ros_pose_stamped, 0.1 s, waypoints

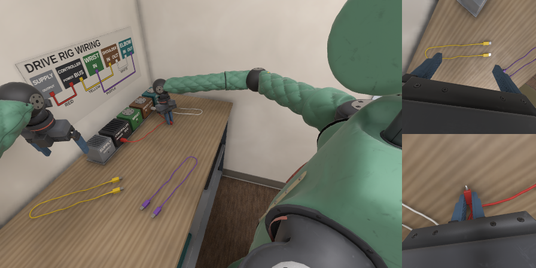R 876 -214 835, -20 1 -98, 5 100 0, 13. L 757 301 1053, 13 -12 -98, -68 -74 0, 110. Base. Camera 137 334 1485, 52 -57 -64, -74 -67 0
right_pose: {position: {x: 0.8759, y: -0.2143, z: 0.8346}, orientation: {x: -0.023, y: -0.994, z: -0.003, w: 0.103}}
right_gripper: {position: 0.0131}
left_pose: {position: {x: 0.7570, y: 0.3012, z: 1.0529}, orientation: {x: 0.928, y: -0.362, z: 0.081, w: 0.033}}
left_gripper: {position: 0.1100}
base: {forward: 0.0000, left: 0.0000, turn_left: 0.000}

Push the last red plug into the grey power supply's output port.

right_pose: {position: {x: 0.8719, y: -0.2157, z: 0.8359}, orientation: {x: -0.023, y: -0.994, z: -0.002, w: 0.103}}
right_gripper: {position: 0.0000}
left_pose: {position: {x: 0.7577, y: 0.3012, z: 1.0524}, orientation: {x: 0.928, y: -0.362, z: 0.081, w: 0.032}}
base: {forward: 0.0001, left: 0.0000, turn_left: 0.000}
